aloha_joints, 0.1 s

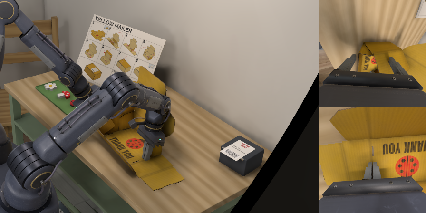R joints -4 54 5 74 -23 66 26, 537 -144 16, -17 1 -99, 9 100 0, 2. L joints -19 28 0 118 -56 16 -27, 477 64 96, 46 -23 -86, 88 1 47, 99. Torso joints 463. Base. Camera -441 -1342 1161, 56 65 -51, 78 -62 7
[-0.334, 0.487, -0.005, 2.064, -0.977, 0.274, -0.465, 0.90, -0.067, 0.947, 0.079, 1.300, -0.409, 1.147, 0.457, 0.02, 0.463, 0.000, 0.000, 0.000]

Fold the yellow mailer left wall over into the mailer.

[-0.295, 0.540, 0.049, 1.979, -0.935, 0.311, -0.520, 0.90, -0.059, 0.972, 0.077, 1.305, -0.410, 1.128, 0.455, 0.00, 0.461, 0.000, 0.000, 0.000]
